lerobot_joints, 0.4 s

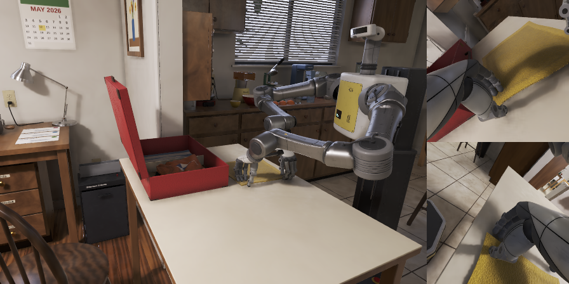R joints 77 24 -88 113 79 -44 -9, 415 157 17, 1 -2 -100, -39 92 -2, 27, tips 15 29 134, 25 72 135, 6 71 135, -11 73 131. L joints 40 63 -49 112 85 -50 -21, 599 233 18, 3 -6 -100, -39 92 -6, 30, tips 15 -26 134, 25 -72 135, 7 -72 135, -12 -71 132. Torso joints 651. Base. Camera 749 1309 522, -1 -95 -30, -100 0 3
{"right_j1.pos": 77.4, "right_j2.pos": 23.6, "right_j3.pos": -87.7, "right_j4.pos": 113.5, "right_j5.pos": 78.8, "right_j6.pos": -43.6, "right_j7.pos": -9.1, "right_grip.pos": 26, "right_thumb_x.pos": 15.0, "right_thumb_y.pos": 28.6, "right_thumb_z.pos": 133.7, "right_index_x.pos": 24.8, "right_index_y.pos": 72.5, "right_index_z.pos": 135.2, "right_middle_x.pos": 6.3, "right_middle_y.pos": 71.2, "right_middle_z.pos": 135.3, "right_ring_x.pos": -11.4, "right_ring_y.pos": 73.1, "right_ring_z.pos": 131.0, "left_j1.pos": 40.3, "left_j2.pos": 63.4, "left_j3.pos": -48.6, "left_j4.pos": 111.6, "left_j5.pos": 84.5, "left_j6.pos": -49.9, "left_j7.pos": -21.2, "left_grip.pos": 29, "left_thumb_x.pos": 14.5, "left_thumb_y.pos": -26.1, "left_thumb_z.pos": 134.2, "left_index_x.pos": 24.9, "left_index_y.pos": -72.3, "left_index_z.pos": 135.2, "left_middle_x.pos": 6.5, "left_middle_y.pos": -71.9, "left_middle_z.pos": 135.3, "left_ring_x.pos": -11.6, "left_ring_y.pos": -71.0, "left_ring_z.pos": 131.6, "t1.pos": 651.5, "forward.pos": 0.0, "left.pos": 0.0, "turn_left.pos": 0.0}

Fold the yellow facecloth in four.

{"right_j1.pos": 77.0, "right_j2.pos": 24.4, "right_j3.pos": -87.7, "right_j4.pos": 113.7, "right_j5.pos": 79.4, "right_j6.pos": -43.4, "right_j7.pos": -10.0, "right_grip.pos": 16, "right_thumb_x.pos": 15.4, "right_thumb_y.pos": 32.9, "right_thumb_z.pos": 133.5, "right_index_x.pos": 24.8, "right_index_y.pos": 65.8, "right_index_z.pos": 135.2, "right_middle_x.pos": 6.3, "right_middle_y.pos": 63.9, "right_middle_z.pos": 134.9, "right_ring_x.pos": -11.3, "right_ring_y.pos": 66.4, "right_ring_z.pos": 131.0, "left_j1.pos": 40.6, "left_j2.pos": 62.5, "left_j3.pos": -48.9, "left_j4.pos": 111.1, "left_j5.pos": 84.0, "left_j6.pos": -49.8, "left_j7.pos": -20.9, "left_grip.pos": 16, "left_thumb_x.pos": 15.7, "left_thumb_y.pos": -33.2, "left_thumb_z.pos": 134.5, "left_index_x.pos": 25.0, "left_index_y.pos": -65.7, "left_index_z.pos": 135.2, "left_middle_x.pos": 6.5, "left_middle_y.pos": -63.9, "left_middle_z.pos": 135.4, "left_ring_x.pos": -11.5, "left_ring_y.pos": -60.9, "left_ring_z.pos": 131.7, "t1.pos": 651.0, "forward.pos": 0.2, "left.pos": 0.1, "turn_left.pos": 0.0}
